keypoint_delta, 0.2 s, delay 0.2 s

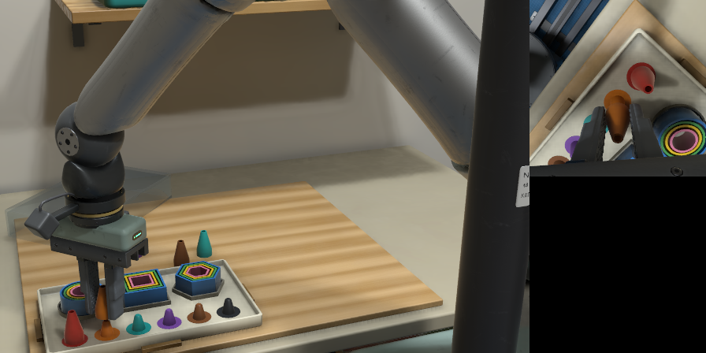R -201 477 831, 0 100 0, -91 0 42, 23. Base. Camera 537, 0 35 94, 100 0 0

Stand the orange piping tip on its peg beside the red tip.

R500518502496499500504500496
